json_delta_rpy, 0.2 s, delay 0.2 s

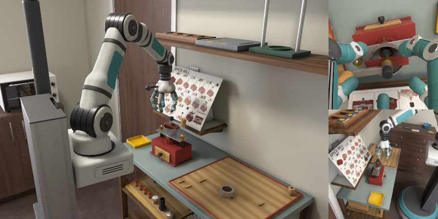R 531 320 301, -1 -1 -100, 81 58 -1, 73, tips 0 -44 147, 42 -14 147, 26 36 147, -26 36 147, -42 -14 147. Camera -193 -948 818, 46 82 -34, 87 -49 0

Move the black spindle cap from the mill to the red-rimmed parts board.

{"arm": {"position": {"x": 9.9, "y": 1.6, "z": -5.1}, "rotation": {"roll": 0.0, "pitch": -0.3, "yaw": -1.7}, "grip": 0.29, "thumb": {"thumb_x": 0.0, "thumb_y": 1.7, "thumb_z": 0.0}, "index": {"index_x": 0.1, "index_y": -0.6, "index_z": 0.1}, "middle": {"middle_x": 0.1, "middle_y": 0.3, "middle_z": 0.1}, "ring": {"ring_x": -0.1, "ring_y": 0.3, "ring_z": 0.1}, "little": {"little_x": -0.2, "little_y": -0.6, "little_z": 0.1}}}
